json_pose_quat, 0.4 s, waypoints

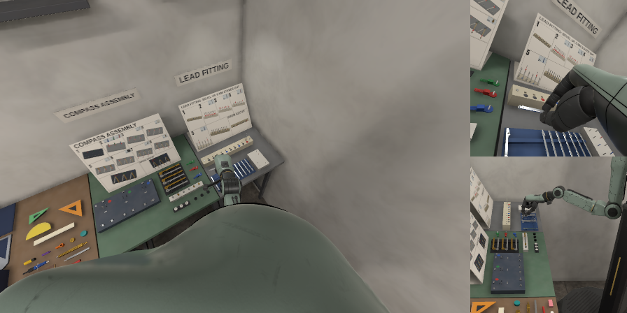R 523 218 899, 28 25 -93, 88 33 35, 0, tips 20 47 148, 22 66 150, 8 54 76, -13 51 68. Base. Head 14 56. Camera 99 18 1689, 54 14 -83, 25 -97 0
{"arm": {"position": [0.523, 0.218, 0.899], "rotation": [0.049, 0.549, 0.814, 0.184], "gripper": 0.000, "thumb": [0.020, 0.047, 0.148], "index": [0.022, 0.066, 0.150], "middle": [0.008, 0.054, 0.076], "ring": [-0.013, 0.051, 0.068]}, "base": [0.000, 0.000, 0.000], "head": [0.250, 0.980]}

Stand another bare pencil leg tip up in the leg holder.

{"arm": {"position": [0.528, 0.225, 0.906], "rotation": [0.080, 0.401, 0.891, 0.199], "thumb": [0.021, 0.056, 0.145], "index": [0.024, 0.056, 0.147], "ring": [-0.013, 0.052, 0.068]}, "head": [0.247, 0.980]}
